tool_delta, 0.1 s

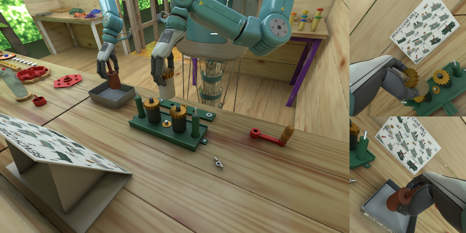R -324 350 751, 0 100 0, -50 0 -86, 46, tips 16 15 125, 22 77 125, 4 75 126. L -47 254 499, 1 100 0, 49 0 87, 46, tips 15 -15 125, 21 -77 126, 3 -74 126. Base. Camera 484, -4 64 76, 100 7 0

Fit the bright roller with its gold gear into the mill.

R501499495500500500485t503537489i499476494m501485496 L512495517501501499485t503463490i499525493m501514496 B500500500
